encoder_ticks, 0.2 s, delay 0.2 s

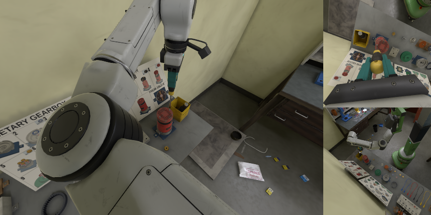R joints -51 83 73 78 -79 -105 -93, 870 107 358, 0 0 -100, -93 37 0, 31. Torso joints 586. Base. Head -6 52. Camera 517 187 650, 61 -6 -79, -10 -99 0
1469,2992,2876,2933,1147,850,995,31,586,0,0,2048,1980,2640

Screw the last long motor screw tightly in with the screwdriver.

1473,2987,2867,2927,1153,844,382,21,586,0,0,2048,1980,2640
